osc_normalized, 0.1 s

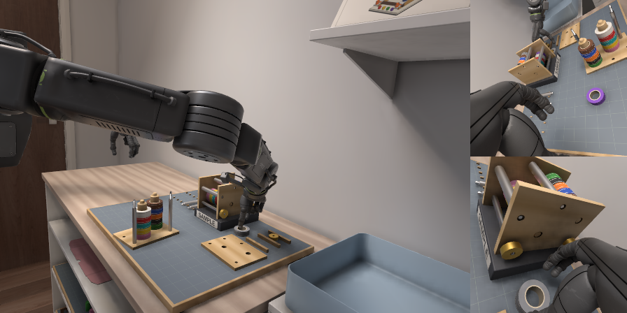R 604 -195 60, -11 15 -98, 80 60 0, 53, tips 13 6 105, 20 72 105, 5 72 105, -8 34 55, -18 33 50. L 440 217 190, 0 0 -100, -53 85 0, 53, tips 12 -6 104, 20 -72 105, 6 -72 105, -8 -34 56, -18 -33 50. Base. Camera 19 -768 401, 67 71 -20, 73 -68 6

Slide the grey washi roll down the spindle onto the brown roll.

[0.002, 0.000, -0.026, -0.001, -0.013, -0.001, -0.31, 0.000, 0.000, 0.000, 0.000, 0.000, 0.000, 0.000, 0.000, 0.000, 0.000, 0.000, 0.000, 0.000, 0.000, 0.000, 0.000, 0.000, 0.000, 0.000, 0.000, 0.000, -0.30, 0.000, 0.000, 0.000, 0.000, 0.000, 0.000, 0.000, 0.000, 0.000, 0.000, 0.000, 0.000, 0.000, 0.000, 0.000, 0.000, 0.000, 0.000]
